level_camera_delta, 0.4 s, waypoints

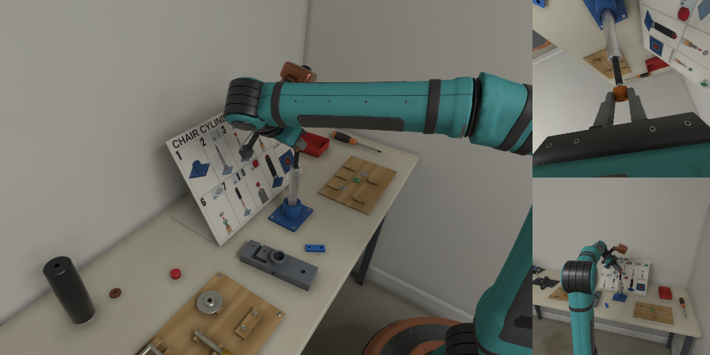R 87 425 713, 52 68 52, -71 0 70, 23. Base. Camera 1455, 2 60 80, 100 -3 0

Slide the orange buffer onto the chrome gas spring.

R499542500500500500477 B500500500
